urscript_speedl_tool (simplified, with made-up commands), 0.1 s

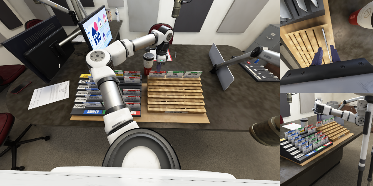R 130 421 541, 1 100 1, 2 -1 100, 26. Base. Head 2 52. Camera 633, 0 79 61, 100 0 0

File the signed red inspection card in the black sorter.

speedl(in_tool([-0.001, -0.001, 0.088, 0.00, 0.00, 0.00]), a=5)
rq_move(194)
set_base([0.000, 0.000, 0.00])
set_head([0.00, 0.00])
